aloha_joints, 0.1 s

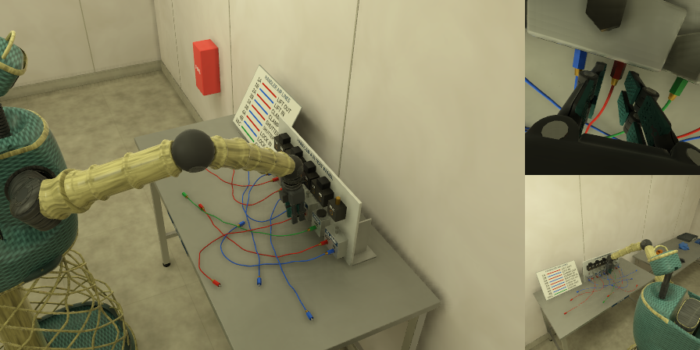R joints 123 33 22 82 -51 -47 28, 878 -410 58, 12 -2 -99, -14 -99 0, 29. Torso joints 645. Base. Camera 4 -1569 1368, 42 67 -61, 85 -53 0
[2.146, 0.579, 0.379, 1.432, -0.898, -0.817, 0.484, 0.25, 0.645, 0.000, 0.000, 0.000]

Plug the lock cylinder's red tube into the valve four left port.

[2.153, 0.580, 0.377, 1.437, -0.899, -0.817, 0.485, 0.26, 0.645, 0.000, 0.000, 0.000]
